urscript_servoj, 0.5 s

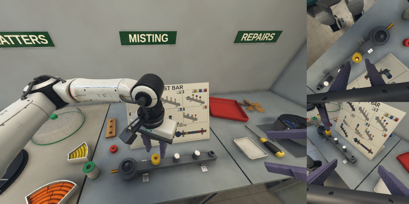R joints 13 56 19 119 101 -95 149, 411 -281 206, 33 65 -68, 89 -46 0, 128. L joints 90 31 -80 121 -87 94 -100, 352 67 134, 4 -7 -100, 18 98 -6, 46. Torso joints 369. Base. Head 15 36. Camera 154 22 504, 78 21 -59, 26 -96 0
servoj([0.2286, 0.9766, 0.3363, 2.0720, 1.7554, -1.6551, 2.6092]) # right
rq_move(0) # right
servoj([1.5698, 0.5350, -1.4003, 2.1139, -1.5199, 1.6478, -1.7379]) # left
rq_move(164) # left
set_torso([0.369])
set_base([0.000, 0.000, 0.0000])
set_head([0.2659, 0.6260])

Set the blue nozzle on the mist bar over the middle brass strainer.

servoj([0.2448, 0.9852, 0.3306, 2.0691, 1.7644, -1.6580, 2.6186]) # right
servoj([1.5389, 0.8392, -1.2922, 2.1536, -1.4754, 1.4365, -1.1384]) # left
set_torso([0.364])
set_base([0.000, 0.000, 0.0002])
